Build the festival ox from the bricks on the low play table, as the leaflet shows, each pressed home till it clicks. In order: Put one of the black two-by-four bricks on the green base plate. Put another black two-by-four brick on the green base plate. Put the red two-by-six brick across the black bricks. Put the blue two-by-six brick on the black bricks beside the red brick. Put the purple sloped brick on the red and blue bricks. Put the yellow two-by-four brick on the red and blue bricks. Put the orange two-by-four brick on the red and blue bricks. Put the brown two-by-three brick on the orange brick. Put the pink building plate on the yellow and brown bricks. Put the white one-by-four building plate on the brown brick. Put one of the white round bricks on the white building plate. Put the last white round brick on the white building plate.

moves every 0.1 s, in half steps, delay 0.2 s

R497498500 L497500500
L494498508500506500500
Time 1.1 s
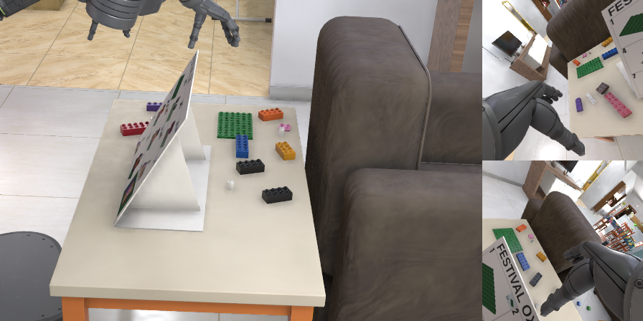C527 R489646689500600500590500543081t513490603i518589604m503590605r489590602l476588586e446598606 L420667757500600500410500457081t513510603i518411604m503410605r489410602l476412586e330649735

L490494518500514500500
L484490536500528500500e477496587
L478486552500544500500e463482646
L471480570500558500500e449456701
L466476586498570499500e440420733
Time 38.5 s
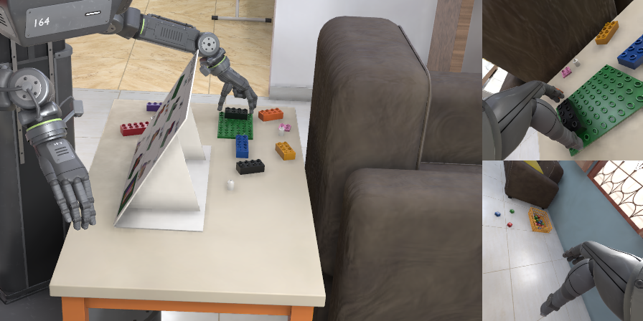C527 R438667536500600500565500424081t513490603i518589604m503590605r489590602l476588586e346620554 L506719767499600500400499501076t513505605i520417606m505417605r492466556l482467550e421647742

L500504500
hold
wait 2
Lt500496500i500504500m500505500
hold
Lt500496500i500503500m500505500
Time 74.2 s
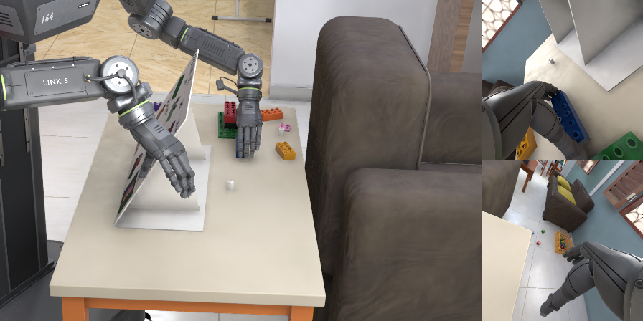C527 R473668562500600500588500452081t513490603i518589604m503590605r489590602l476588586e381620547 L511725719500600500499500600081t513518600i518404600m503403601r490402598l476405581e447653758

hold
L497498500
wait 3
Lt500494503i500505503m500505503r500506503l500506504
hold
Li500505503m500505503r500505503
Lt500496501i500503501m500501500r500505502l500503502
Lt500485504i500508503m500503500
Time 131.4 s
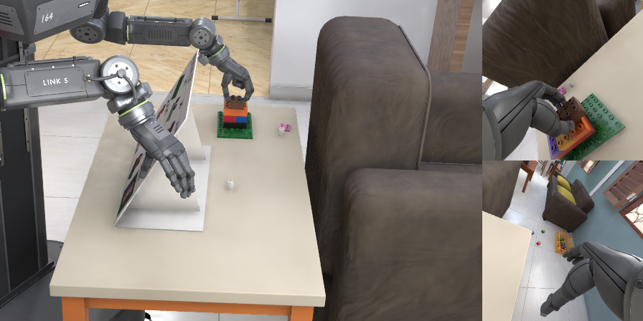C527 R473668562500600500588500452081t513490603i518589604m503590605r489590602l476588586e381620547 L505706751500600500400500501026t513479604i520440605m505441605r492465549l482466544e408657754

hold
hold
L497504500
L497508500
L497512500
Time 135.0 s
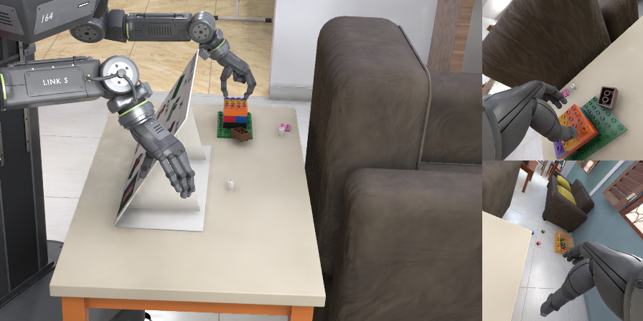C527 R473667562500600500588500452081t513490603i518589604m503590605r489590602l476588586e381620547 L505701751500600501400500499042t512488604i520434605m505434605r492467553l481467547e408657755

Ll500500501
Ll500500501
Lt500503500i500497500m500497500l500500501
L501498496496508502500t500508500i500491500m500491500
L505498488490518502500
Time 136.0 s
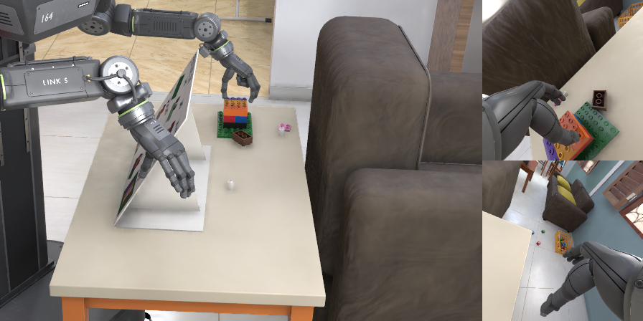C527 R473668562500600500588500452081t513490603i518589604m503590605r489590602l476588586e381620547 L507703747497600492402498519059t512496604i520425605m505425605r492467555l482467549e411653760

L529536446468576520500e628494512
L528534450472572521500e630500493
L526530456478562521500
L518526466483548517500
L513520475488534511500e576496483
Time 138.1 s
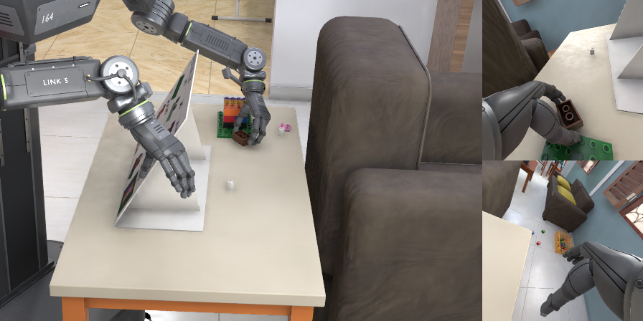C527 R473668562500600500588500452081t513490603i518589604m503590605r489590602l476588586e381620547 L512723730465591479439494579059t512496604i520425605m505425605r492467555l482467549e448651760

Lt500493500i500506500m500505500
Li500506500m500505500
Lt500496500i500505500m500505500
Lt500497500i500502500m500501500
Lt501488499i499505500m500504500r500499499l500500499
Lt502480497i499509499m500508499r500500497l500500498
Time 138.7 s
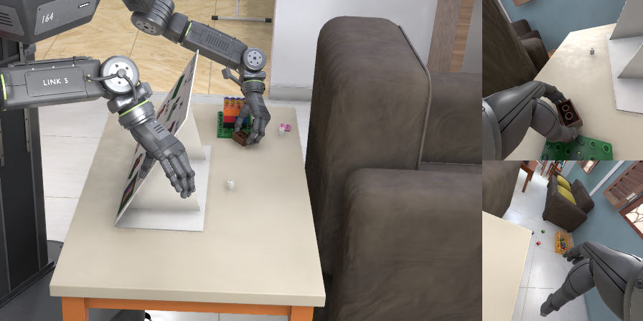C527 R473668562500600500588500452081t513490603i518589604m503590605r489590602l476588586e381620547 L512723730465591479439494579046t512490604i520432605m505431605r492467555l482467550e448651760

Li499510499
Lt501485497m500509498l501500498
Lt501488499i499508500m500506499r500500498l501500498
Lt500491499i499506500m500504499r500500498
Lt500493500i500505500m500503500r500500498l500500498
Lt500495500i500504500m500502500r500500498
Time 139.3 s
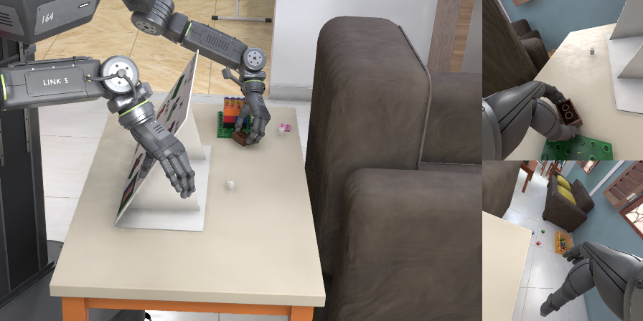C527 R473668562500600500588500452081t513490603i518589604m503590605r489590602l476588586e381620547 L512723730465591479438494579043t512488604i520432605m505432605r492467552l483467547e448651760

Lt500496500i500503500r500499499l500499499
L499494502
L499486502t500495499
L497476500t501494499i500504499
L498468499501502498500t501493499r500499500
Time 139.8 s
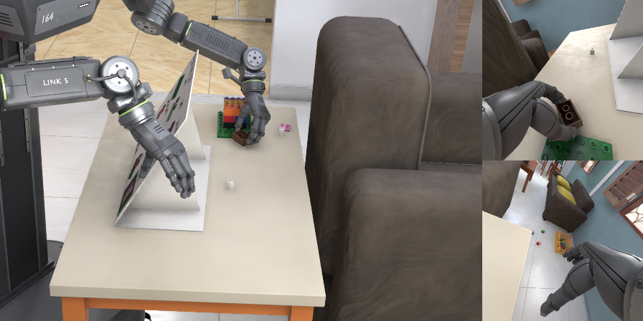C527 R473668562500600500588500452081t513490603i518589604m503590605r489590602l476588586e381620547 L512722730465591479439494579045t512489605i520432606m505431605r492466550l482466545e448651760

L501468493504506493500
L506472484509512486500i499504500
L510478472515522476500
L515482460521532465500
L518486450525542451500
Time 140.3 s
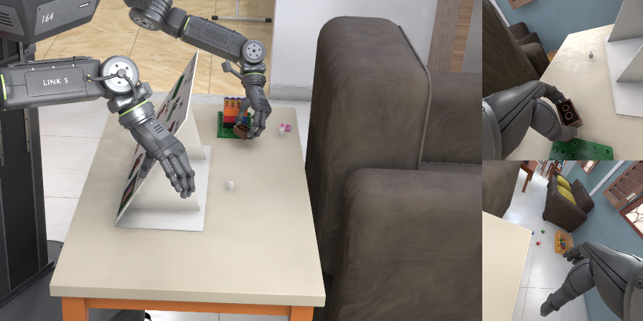C527 R473668562500600500588500452081t513490603i518589604m503590605r489590602l476588586e381620547 L513717729468593483441495581044t512488604i520432605m505431605r492465550l482466545e446649763

L520488441525548441500
L522492438523552434500
L522494435520554428500
L524498437516556427500
L524500437511556424500
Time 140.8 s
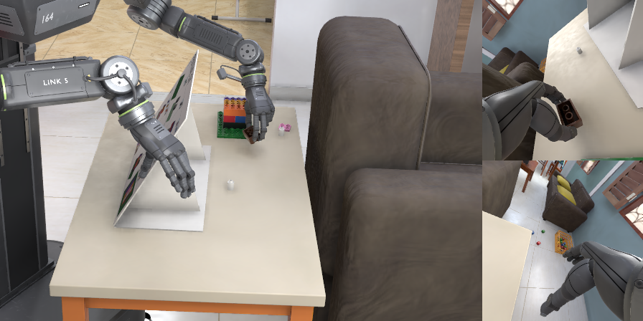C527 R473668562500600500588500452081t513490603i518589604m503590605r489590602l476588586e381620547 L518715720501600504466496594044t512488604i520432605m505431605r492465550l482466545e445649764

L524502439505556424500
L524506439500556425500
L526508444494554425500
L526512446490552427500
L525514453488548433500
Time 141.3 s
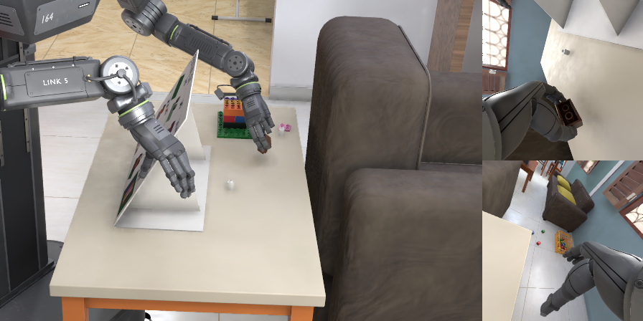C527 R473668562500600500588500452081t513490603i518589604m503590605r489590602l476588586e381620547 L525715707552586499504499600044t512488604i520432605m505431605r492465550l482466545e442652761

L522514461487542443500
L517514470487534456500t500494500i500504500
L512514476490524468500
L506518484494514479500
L502520491
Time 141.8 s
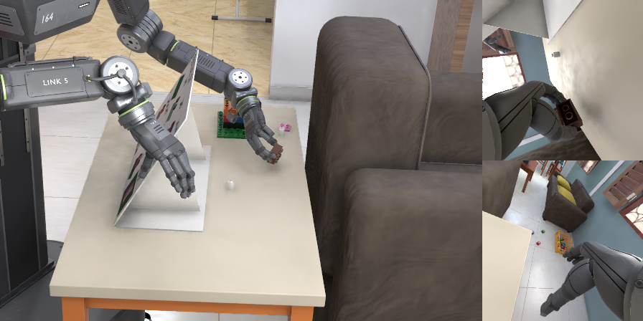C527 R473668562500600500588500452081t513490603i518589604m503590605r489590602l476588586e381620547 L530718698576559473533500594044t512489604i520432605m505431605r492465550l482466545e441660751

L500522497
L500518500
L499512502
hold
hold
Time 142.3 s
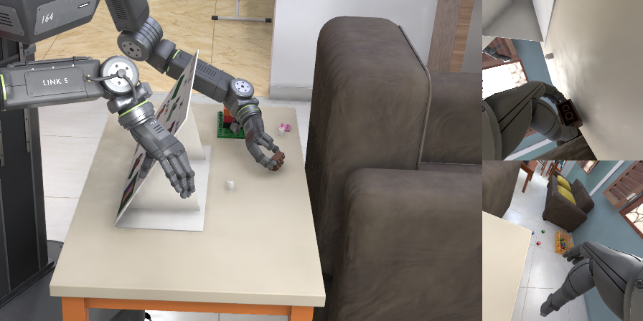C527 R473668562500600500588500452081t513490603i518589604m503590605r489590602l476588586e381620547 L531721696579553469537500593044t512489605i520432605m505431605r492465550l482466545e442664745

hold
Lt500496500i500503500
Lt500499500i500501500m500501500
Lt500501500i500499500m500499500
Lt500501500i500498500m500498500
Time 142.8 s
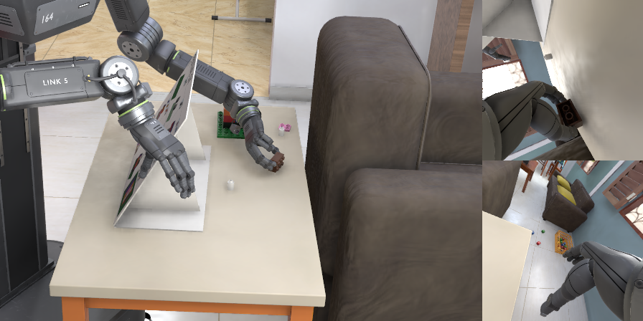C527 R473668562500600500588500452081t513490603i518589604m503590605r489590602l476588586e381620547 L531722696579553469537500593045t512489605i520432606m505431605r492465550l482466545e442664744

Lt500502500i500498500m500497500
Lt500502500i500497500m500497500
Lt500503500i500498500m500499500r500500501l500500501
Lr500500502
Lr499500503l500500501
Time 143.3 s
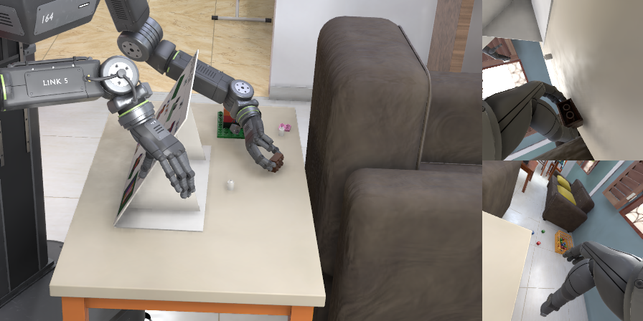C527 R473668562500600500588500452081t513490603i518589604m503590605r489590602l476588586e381620547 L531722696579553469537499593051t512492605i520429606m505428605r492465550l482466546e442664744

Lt501500500l500500501
Ll500500501
Lr500500502l500500501
Ll500500501
Ll500500501
Lr500501501l500500501
Lt500504500i499497500m500497500l500500501
L496492502i499496500m500496500
L492484504t500504500
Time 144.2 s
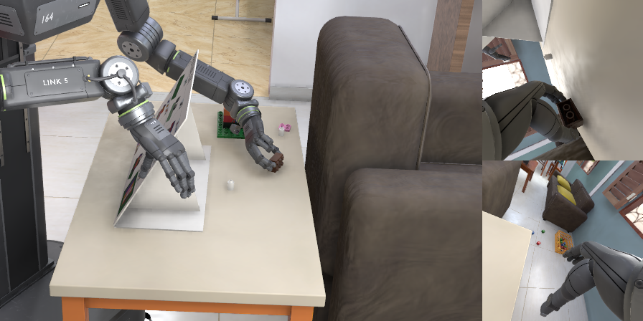C527 R473668562500600500588500452081t513490603i518589604m503590605r489590602l476588586e381620547 L531722696579553469537499593052t513493605i520428606m505428605r491466555l482466548e442664744

L485472506i500498500m500498500l501500501
L481466508499500502500
L486470504502500507500
L495480503506500515500l500501501
L504488498511502530500
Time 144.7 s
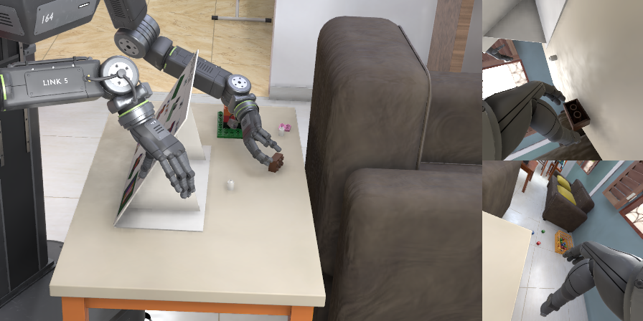C527 R473668562500600500588500452081t513490603i518589604m503590605r489590602l476588586e381620547 L529718697579554469537500593061t513497605i520424606m505424605r491466555l482467550e439663747

L509490495517502545500
L515490494524500562500
L517488496530500574500
L520488498534498582500
L521490499535498583500
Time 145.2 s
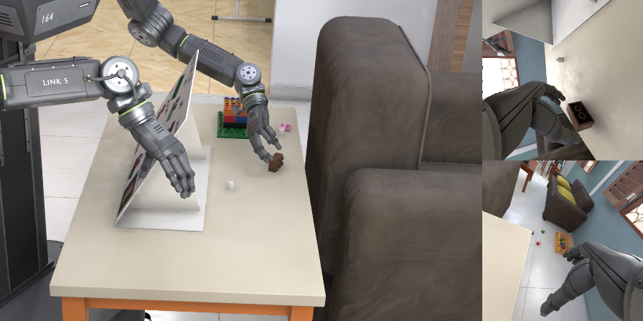C527 R473668562500600500588500452081t513490603i518589604m503590605r489590602l476588586e381620547 L529716696561575475538500593061t513497605i520424606m505424605r491466555l482467550e447657753

L521490499533498579500
L518490497530498571500e608466423
L514490496522500555500e587468429
L510490498518500538500e564472444
L506492499511500522500e539480465
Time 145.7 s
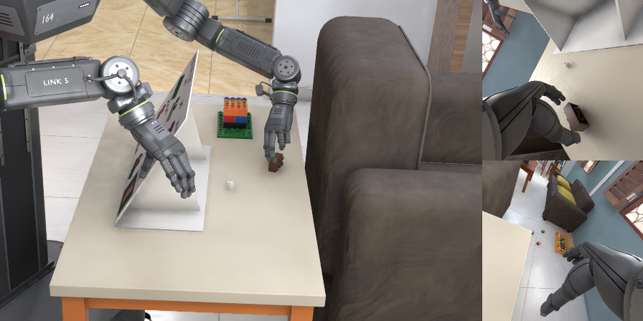C527 R474668562500600500588500452081t513490603i518589604m503590605r489590602l476588586e381620547 L532716696513599494537500593061t513497605i520424606m505424605r491466555l482467550e470649745

hold
hold
hold
hold
L494490501497500495500t500499500i500501500
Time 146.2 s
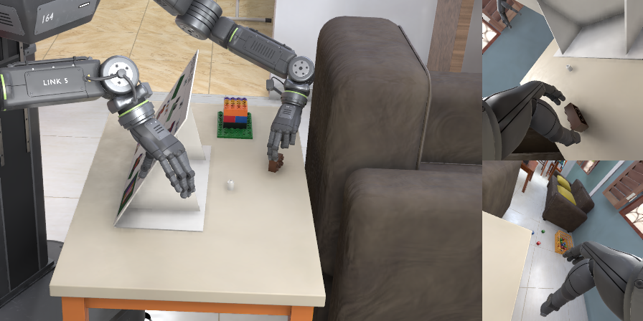C527 R473668562500600500588500452081t513490603i518589604m503590605r489590602l476588586e381620547 L532715696500600500537500593061t513497605i520424606m505424605r491466555l482467550e479645739

L490480502496502489500t500496500m500502500l500500499
L487478503494504485500t500499500m500501500e483490546
L486482504493504484500t500497500i500501500m500502500e484488544
Lt500501500i501500500m500499500l501500500e490490531
hold
Lt500502500i500499500
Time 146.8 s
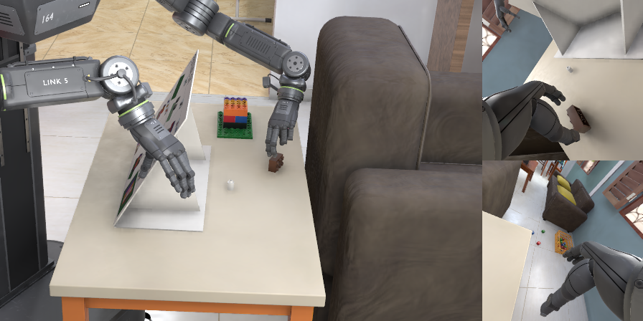C527 R473668562500600500588500452081t513490603i518589604m503590605r489590602l476588586e381620547 L531713696507600498538499592057t513495605i520425606m505425605r491466555l482467550e476644745

L497498500
hold
hold
L499514502
L500532500
L501544498
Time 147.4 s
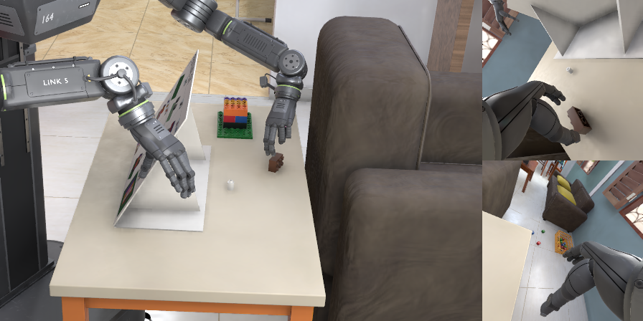C527 R473668562500600500588500452081t513490603i518589604m503590605r489590602l476588586e381620547 L531712696509599496539500592060t513496605i520424606m505424605r491466555l482467550e475644747

L500548497
L500538500
L500526500
hold
hold
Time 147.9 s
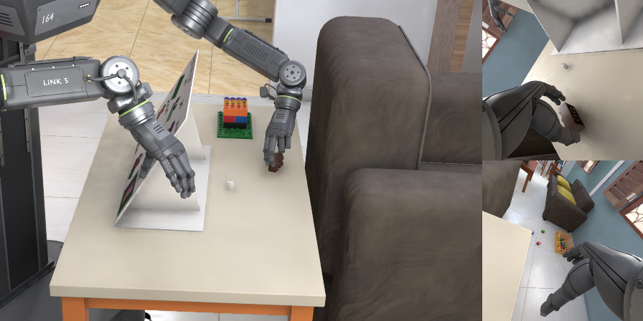C527 R473668562500600500588500452081t513490603i518589604m503590605r489590602l476588586e381620547 L531720696509599496539500592060t513497605i520424606m505424605r491466555l482467550e476647742

hold
hold
Lt500499500i500502500m500503500
Lt500497500i500504500m500505500
Lm500505500
Lt500497500i500504500m500505500
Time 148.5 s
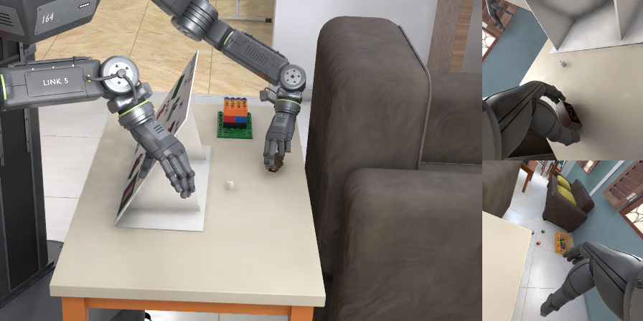C527 R473668562500600500588500452081t513490603i518589604m503590605r489590602l476588586e381620547 L531722696509599496539500592058t513496605i520425606m505426605r491466555l482467550e476647741

Lt500497500i500504500m500504500
Lt500497500i500504500
Lt500496500i500503500
hold
Lt500495499i500503499m500504499
Lt501486498i499507499m500508498r500500498l500500498
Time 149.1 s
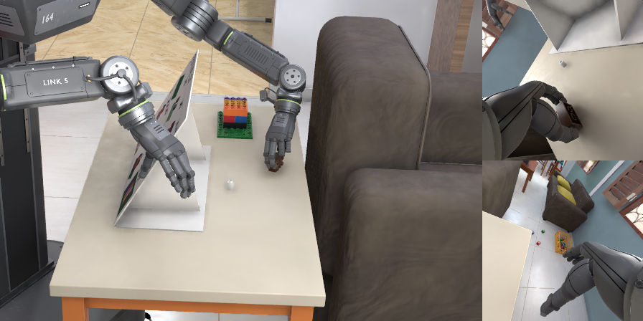C527 R473668562500600500588500452081t513490603i518589604m503590605r489590602l476588586e381620547 L531722696509599496539500592047t513491605i520432606m505432605r491466555l482467550e476647741

Lt501479496i499511498m500512497
Lt501483498i499508499m500509498r500500497l501500498
Lt500486499l501500498
Lt500490499i500506500m499507499r500500498
Lt500493499i500504500m500505499r500500498l500500498
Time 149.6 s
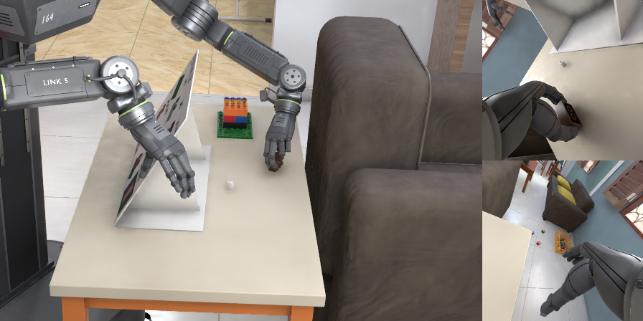C527 R473668562500600500588500452081t513490603i518589604m503590605r489590602l476588586e381620547 L531722696509599496539500592043t513489604i519434605m506434605r492467553l483467548e476647741

Lt500494500i500503500m500504500r500500498
Lt500495500i500502500m500503500r500499498l500499499
Lt500497500i500501500m500502500r500499500
L497492500r500499501l500499501
L497484500r500500502l500500502
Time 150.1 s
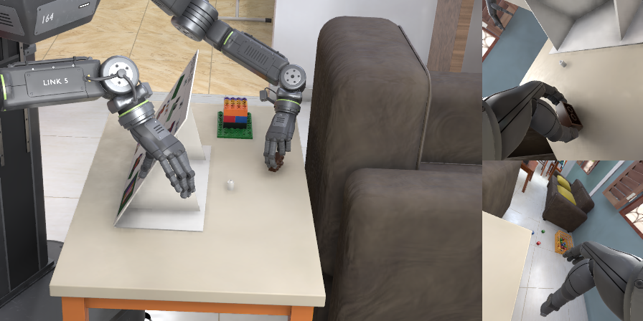C527 R473668562500600500588500452081t513490603i518589604m503590605r489590602l476588586e381620547 L531722696509599496539500592045t513491605i520434605m505434605r492466550l482467545e476647741

L497474500t500496500
L497470500498500499500
L497474500496500492500t500495500
L496482502491500482500t500494500i500502500
L493492502487500469500
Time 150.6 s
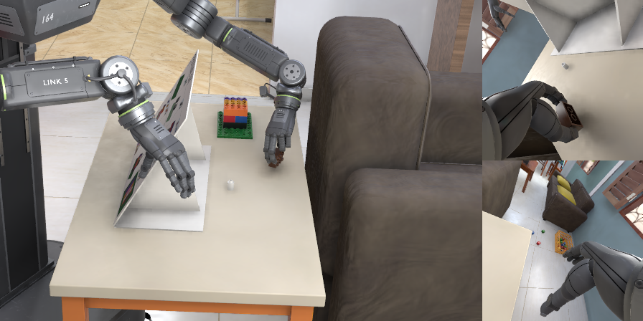C527 R473668562500600500588500452081t513490603i518589604m503590605r489590602l476588586e381620547 L531718696510599496539500592045t513491605i520434605m506434605r492466552l482466547e476646743

L490498502482500456500m500503500
L488502505476500444500r500499499
L485504506471500435500
L486506507469500428500t500496500
L486508507467500426500
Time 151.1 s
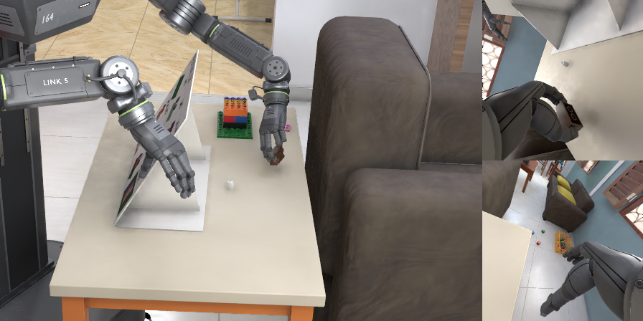C527 R473668562500600500588500452081t513490603i518589604m503590605r489590602l476588586e381620547 L531717696535593485539500592045t513491605i520434606m506434606r492465552l482466547e468647752

L489510507471500432500r500500501
L491512508477500440500t501494500m499503499
L494512508484498453500t501492500i500503500m499504499r499500500l500500499
L493510505488498467500r500500499
L495516503492498481500t500493499r500500498
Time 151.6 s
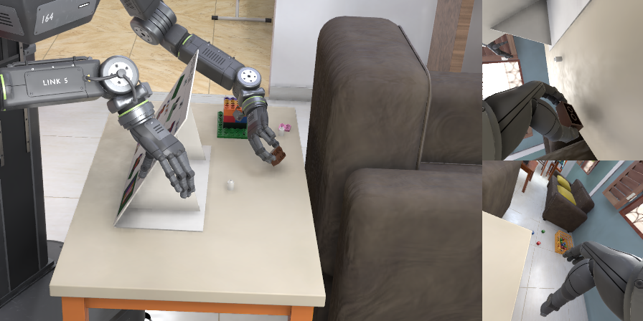C527 R473668562500600500588500452081t513490603i518589604m503590605r489590602l476588586e381620547 L530718696571563468540501592044t513491605i520434606m505434606r492465552l482466547e449656755

L496520502496500489500t500495499m500503499
L497522500t500496499i500502499
L498518499t500497500r500500501
L500512500i500501500m500502500r500500502l501500501
hold
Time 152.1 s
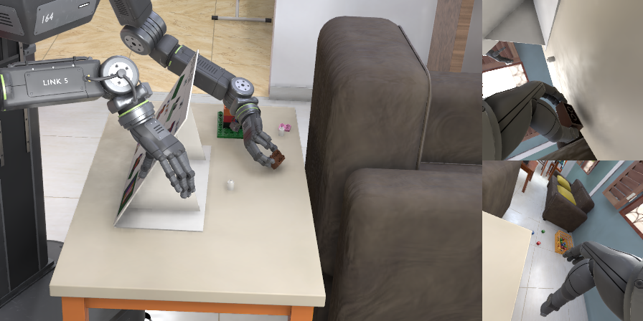C527 R473668562500600500588500452081t513490603i518589604m503590605r489590602l476588586e381620547 L529721696578553466540500592045t513491604i520434605m505435605r492465550l482466546e443661749

L499502502t500494500
Li500502500
hold
hold
Lt500498500i500501500m500502500
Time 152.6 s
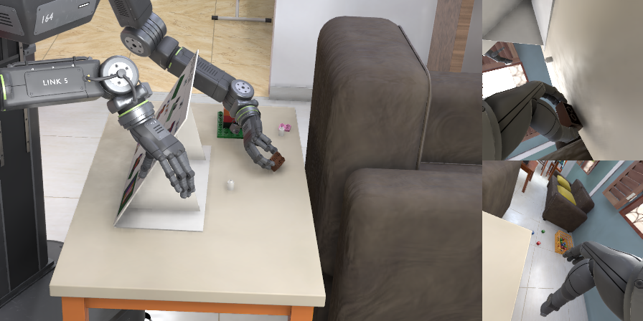C527 R473668562500600500588500452081t513490603i518589604m503590605r489590602l476588586e381620547 L529722696578553466540500592045t513491605i520434606m505434606r492465552l482466547e443662748

Lt501500500i500499500m500501500
Lt500501500m500499500
Lt500502500i500498500m500498500
Lt500502500i500497500m500497500
Lt500503500i500497500m500497500
Lt500501500i500497500m500496500r500500501l500500501
Lt500499500r500500502
Lr500501502l500500501
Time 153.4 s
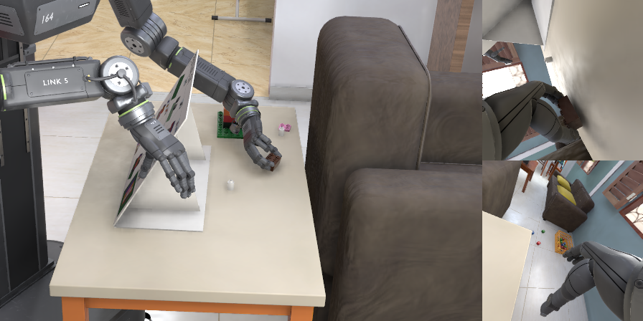C527 R473668562500600500588500452081t513490603i518589604m503590605r489590602l476588586e381620547 L529722696578553466540500592051t513494605i520430606m505431606r492465552l482466547e443662748

Lr500501502l500500501
Ll500500501
Lr500500501l500500501
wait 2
L496492502t500504500i500495500m500496500
L490482502l500501501
L485472506e487484528
L482464509500500500500e486480535
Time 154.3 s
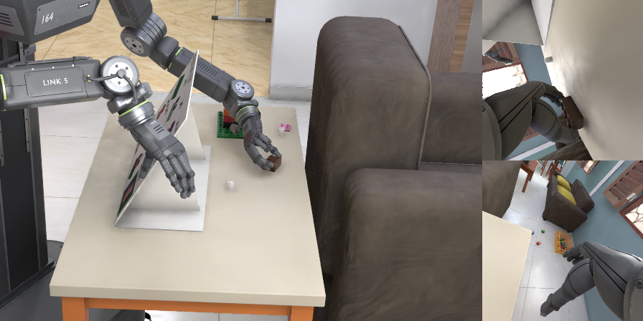C527 R473668562500600500588500452081t513490603i518589604m503590605r489590602l476588586e381620547 L529722696578553466540500592054t513494605i520427606m505427606r492466555l482467549e443661748

L486470507502500507500
L495480503506500515500
L503488497511500530500
L509490495519502546500
L514488493527502561500
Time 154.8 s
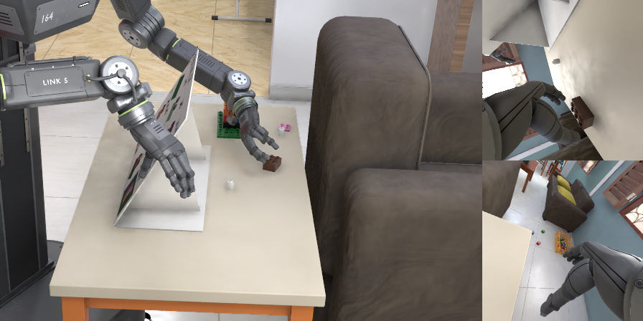C527 R473668562500600500588500452081t513490603i518589604m503590605r489590602l476588586e381620547 L527717698576556467539500592060t513497605i520424606m505424606r492466555l482468550e442658754

L518488494531500572500
L521488497536498579500
L523488498538498583500
L521488499536498579500
L518488497531498569500
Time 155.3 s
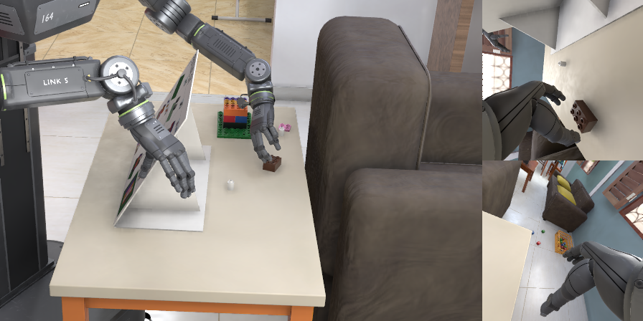C527 R473668562500600500588500452081t513490603i518589604m503590605r489590602l476588586e381620547 L529717696547586478541501591060t513497605i520424606m505424606r492466555l482468550e460648757

L514490496525500554500
L509490495518500538500e558484439
L505492497511500522500e537486461
hold
hold
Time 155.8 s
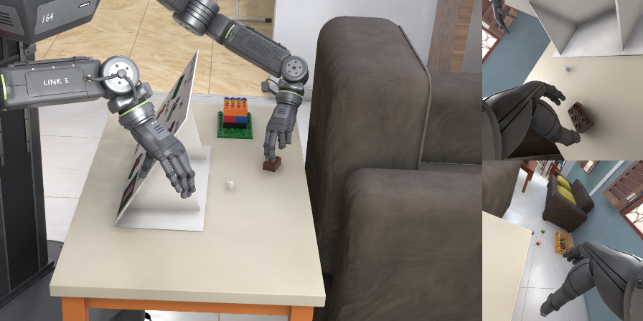C527 R473668562500600500588500452081t513490603i518589604m503590605r489590602l476588586e381620547 L531716696505600497540501592060t513497605i520424606m505424606r492466555l482468550e478644742

hold
hold
L499498502500490500500t500498500i500502500m500502500
L497496503500478500500t500496500i500501500m500501499
L496496505500460500500t500490500i499504500m500505499r500500499l500499498
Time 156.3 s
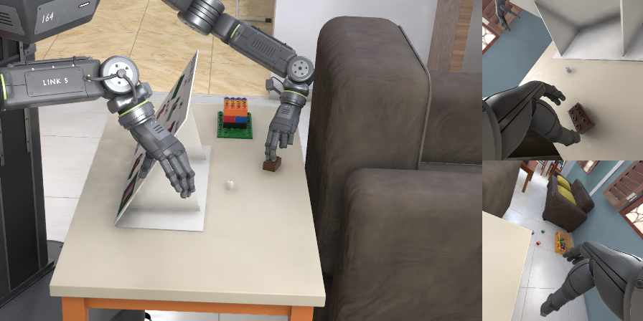C527 R473668562500600500588500452081t513490603i518589604m503590605r489590602l476588586e381620547 L531715696500600500539500592060t513497605i520424606m505424606r492466555l482468550e480643740

L496496505500444500500t500499500i499500500m500501500r499500500l501500500
L496498505500428500500t500503500i500501500
L496500505500418500500r500500501l500500501
L495500506500410500500
L495500506498406499500
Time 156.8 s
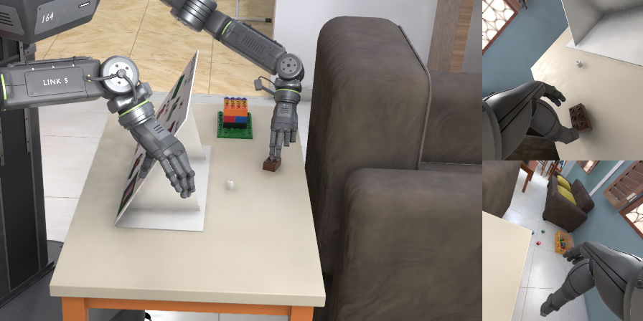C527 R473668562500600500588500452081t513490603i518589604m503590605r489590602l476588586e381620547 L531715697500600501507499600055t513494605i520426606m505427606r491466555l482467550e475643748

L493502505498406499500
L493502505498406499500
L493502502497408497500
L494500501497408497500
L497500500497416497500
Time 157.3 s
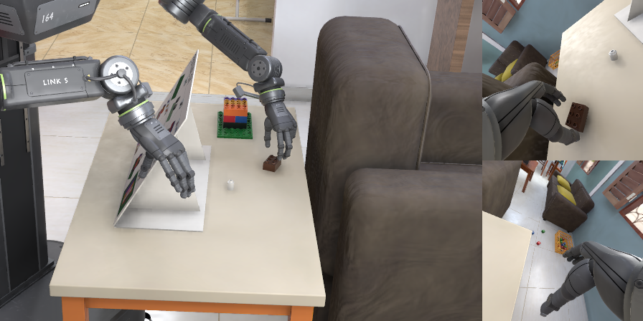C527 R473668562500600500588500452081t513490603i518589604m503590605r489590602l476588586e381620547 L530716698499600502446498584056t513495605i520427606m505427606r492466556l482467550e467642758

L499502504500424497500
L499504507500440497500
L499504507501454498500
L501502506501472498500
L499502504
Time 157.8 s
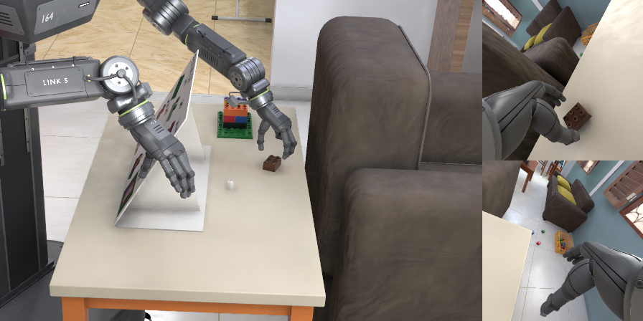C527 R473668562500600500588500452081t513490603i518589604m503590605r489590602l476588586e381620547 L530717698500600500412500547056t513495605i520427606m505427606r492466556l482467550e457650757

L499500502500494500500
hold
hold
hold
L498518499t500495500i500505500m500506500
L498534499t500489500i500510500m500511500
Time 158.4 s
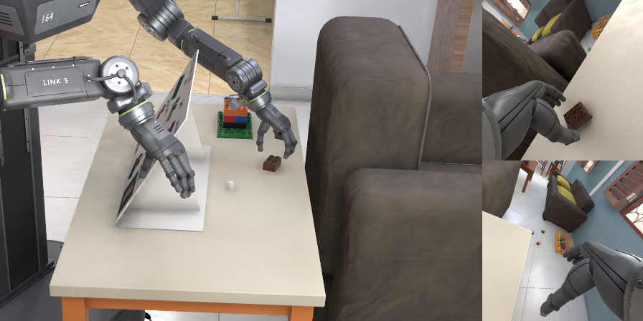C527 R473668562500600500588500452081t513490603i518589604m503590605r489590602l476588586e381620547 L530717699500600500408500539056t513495605i520427606m505427606r492466556l482467550e454653755

L498538499t500489500i500511500m500512500
L498528499t500489500i500510500m500506500
L497516500t500497500m500505500
Lt500497500
Lt500496499i500503499m500503499
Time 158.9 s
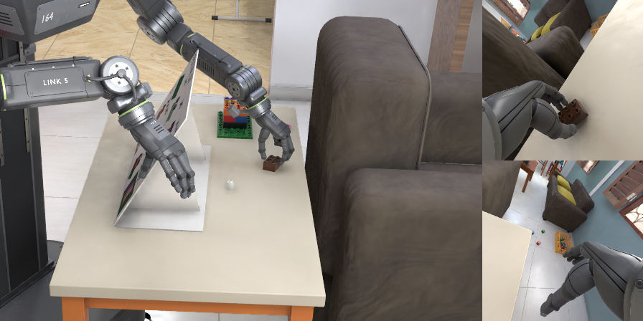C527 R473668562500600500588500452081t513490603i518589604m503590605r489590602l476588586e381620547 L530722698500600500408500539033t513484605i520438606m505438606r492466556l482467550e453655753

Lt501487497i499506498m500505498r500500498l501500498
Lt501484496i499508498m500507497
Lt501487497i499506499m500506498r500500497l501500498
L499498502t501488498i499507499l501500498
L499492507t501490498r500500498
L497486516498498499500t500491498i500506499m500505499r500500498l500500498
L497478526t500492498i500505499m500504499r500500498l500500498
